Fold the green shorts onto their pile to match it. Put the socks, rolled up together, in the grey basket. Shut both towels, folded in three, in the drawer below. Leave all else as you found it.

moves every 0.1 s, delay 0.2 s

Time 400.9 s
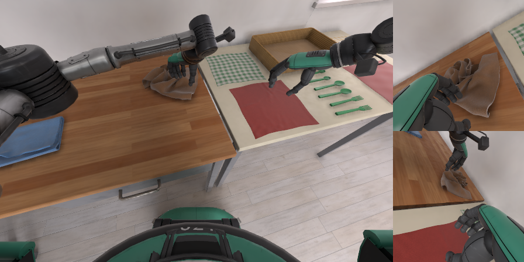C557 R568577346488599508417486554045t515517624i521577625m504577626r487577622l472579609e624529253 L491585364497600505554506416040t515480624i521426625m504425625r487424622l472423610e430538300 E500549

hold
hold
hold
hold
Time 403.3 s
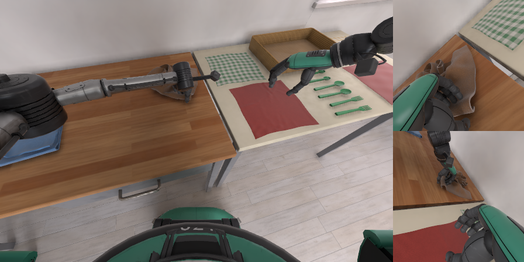C557 R568577346488599508417486554045t515517624i521577625m504577626r487577622l472579609e624529253 L489609367499600508518508402036t515479624i521428625m504427625r487427622l472425610e421547296 E500549

L500501500
L500502500
L500502500
L500502500
L499503500
L499503500
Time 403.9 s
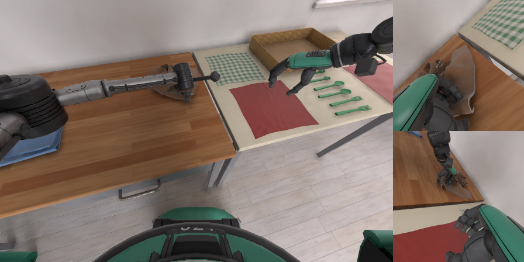C557 R568577346488599508417486554045t515517624i521577625m504577626r487577622l472579609e624529253 L489610367499600508518508402036t515479624i521428625m504427625r487427622l472425610e421548296 E500549

L500502500
L500502500
L500502500
L500503500
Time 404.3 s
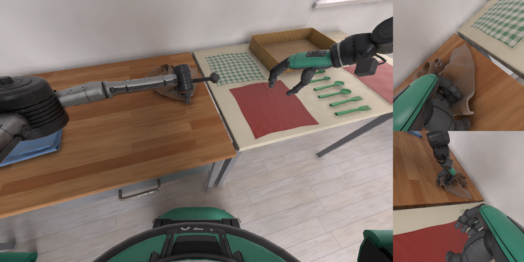C557 R568577346488599508417486554045t515517624i521577625m504577626r487577622l472579609e624529253 L489612367499600508518508402036t515479624i521428625m504427625r487427622l472425610e422548295 E500549

L500503500
hold
hold
hold
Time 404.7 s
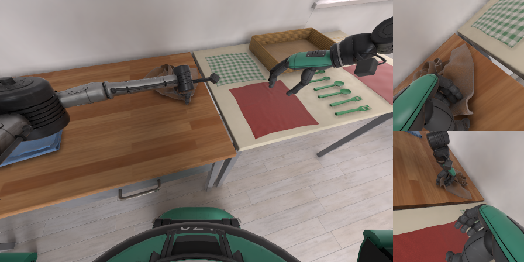C557 R568577346488599508417486554045t515517624i521577625m504577626r487577622l472579609e624529253 L489612368499600508518508402036t515479624i521428625m504427625r487427622l472425610e422549296 E500549

hold
Lt501500500
hold
Lt501499500r500505500l500505500
Lt501493499i500503499m500502499r500506500l500506500
Lt501485497i500507499m500504499
Lt502478495i500511498m500506499
Lt501485496r500502500l500502500
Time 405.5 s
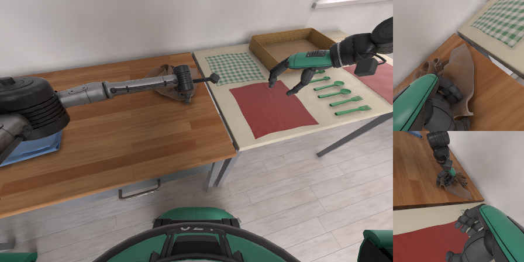C557 R568577346488599508417486554045t515517624i521577625m504577626r487577622l472579609e624529253 L489612368499600508518508402033t515477624i521429625m504428625r487431622l472429610e422549296 E500549

L500501499t500495499i500504499m500504500r500503500l500503500
L500502499t500503502i500501501r500504500l500505500
Lt500506503i500500501r500504500
L500502500t500506502i500499501r500503500
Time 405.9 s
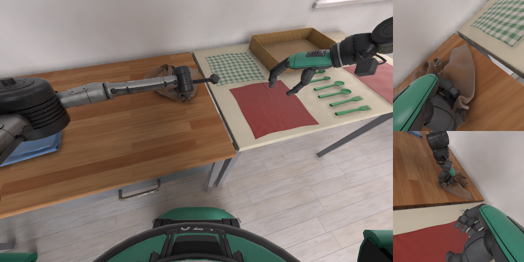C557 R568577346488599508417486554045t515517624i521577625m504577626r487577622l472579609e624529253 L489613368499600508518509402011t516462621i521437624m504434624r487435622l472433610e422549296 E500549

L500503500m500501501r500503500l500503500
Lt499504501r500503500
L500503499
Lt499504502r500501500
Lt499505502i500497501m500499501r500497500l500497500
Li500498501m500500501r500495500l500495500
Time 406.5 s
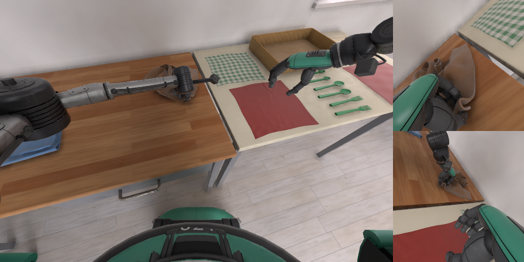C557 R568577346488599508417486554045t515517624i521577625m504577626r487577622l472579609e624529253 L489612368499600509518509402015t516466623i521437624m504435625r487439622l472438610e422549296 E500549

Lt499506501
L500503499t500503501r500501500l501501500
Lt500496499i500502499m500502499r500505500l501505500
Lt501489497i500506498m500503498
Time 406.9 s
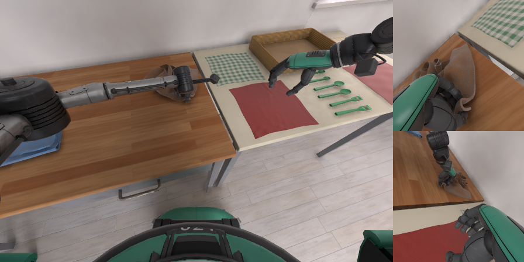C557 R568577346488599508417486554045t515517624i521577625m504577626r487577622l472579609e624529253 L489612368499600509518509402016t515467623i521436625m504435625r487435622l472433610e422549296 E500549

Lt501486496i500507498m500504499
Lt502481493i500510497m500505499
Lt503479490i499513496m500506498
Lt504478489i499514495m500507498r500502500l500501500
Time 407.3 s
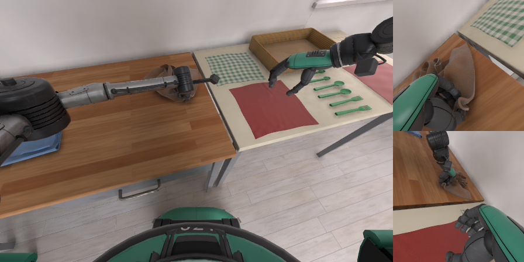C557 R568577346488599508417486554045t515517624i521577625m504577626r487577622l472579609e624529253 L489613368499600509518509402005t515458622i521439624m504438624r487440622l473438610e422549295 E500549

L500503499t504479489i499514495m500507498
Ll500501500
Lt505479489i499515495m501507498r500502500l500502500
Lt505478489
hold
Li500516495m500507498r500502500
Ll500501500
Lt505477488i499516494m500508497
Lr500502499
Lt504476488i498516494l500501500
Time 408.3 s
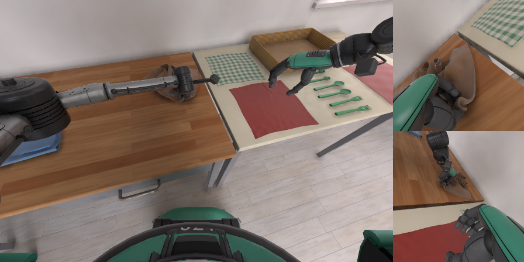C557 R568577346488599508417486554045t515517624i521577625m504577626r487577622l472579609e624529253 L489612368499600509518509402001t514457621i521441625m504440624r487443622l473442610e422549296 E500549

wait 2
R497500501 L499500497500501500500m501508497
R494501503t500501500r501499500l500499500 L498496493
R489501505500499499500i500499500m500499500 L498490489500501500500t505476488
R486501506t500502500i500498500m500498500r500498500 L498484487500502500500m500508497
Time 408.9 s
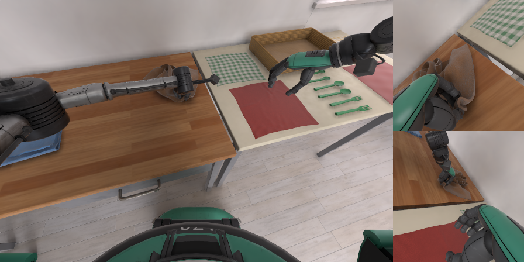C557 R567577346488599508417486554045t515517624i521577625m504577626r487577622l472579609e624528253 L489612367499600509517509402001t514457621i520440625m504441624r487444622l473443610e421549295 E500549

R483501507499498499500t500504500 L497481483500503501500r500501500
R481502508t500501500l500499500 L496482481501503501500i500517494l500501500
R478503508500498500500t500504500i500498500m500499500 L497488481500503500500t505475488m500509497
R478503508t499499500i500499500 L497493481t505475487i499517493
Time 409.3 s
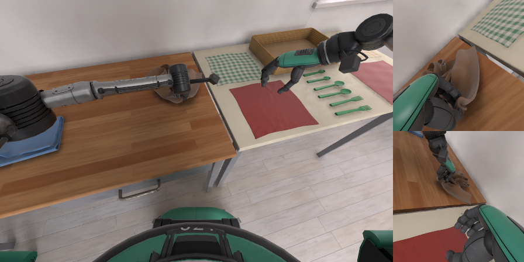C557 R561578349490599506415488552040t515520624i521575625m504575625r487575622l472578609e622528258 L488605360498600510513510401001t514457622i520440625m504441625r487445621l473443610e416547294 E500549

R478503509500499499500 L497496480500502500500t505474487i498517493r500501500e489495495
R478503509500499499500 L496497480500502500500m501509496l500501500
R477504509500498499500t500499500 L496497481499502500500i500518493r500501500
R477505509 L496498481
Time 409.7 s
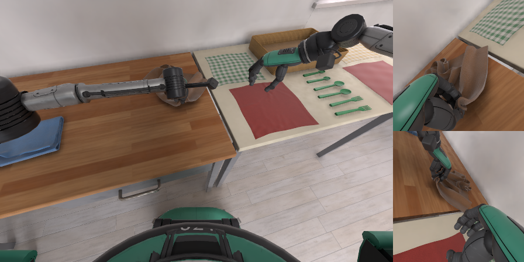C557 R551580353490599506414489550040t515519624i521574625m504574625r487575622l472577609e618529267 L486603351499599511510511401001t514457622i520441625m503441625r487445622l473444610e409545291 E500549

R476504509500499499500 L497498481499502500500
R476504509500499499500e486497519 L497498481r500501500
R476504509500498500500e486497518 L496498481500502500500
R476504509500498500500 L496499481
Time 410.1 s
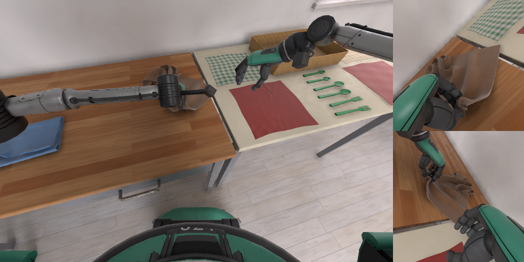C557 R542582356491600505413490548040t515519624i521574625m504574625r487575622l472577609e614529273 L485602344499600510508510401001t515457622i522441625m504441625r487446622l473445610e406545289 E500549

R475505509 L496499481499502501500
R475504509500499499500 L497498481e493495496
R474505509 L496499481499502500500
R474506510500499499500 L496499481
